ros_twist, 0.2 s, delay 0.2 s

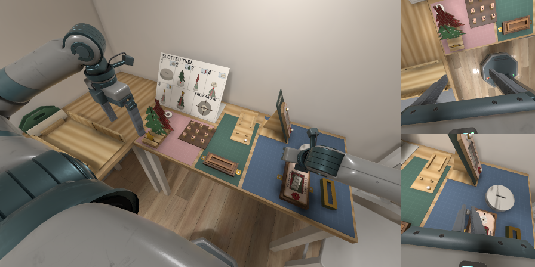R 634 -92 81, 58 14 -80, 23 -97 -1, 14. L 325 460 263, 0 0 -100, 0 -100 0, 128. Base. Camera 121 41 669, 56 33 -76, 51 -86 0

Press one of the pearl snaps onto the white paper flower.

right_twist: {linear: {x: -0.012, y: -0.056, z: -0.065}, angular: {x: 0.01, y: 0.00, z: -0.10}}
right_gripper: {position: 0.000}
left_twist: {linear: {x: 0.000, y: 0.000, z: 0.000}, angular: {x: 0.00, y: 0.00, z: 0.00}}
left_gripper: {position: 0.128}
cmd_vel: {linear: {x: 0.000, y: 0.000}, angular: {z: 0.00}}
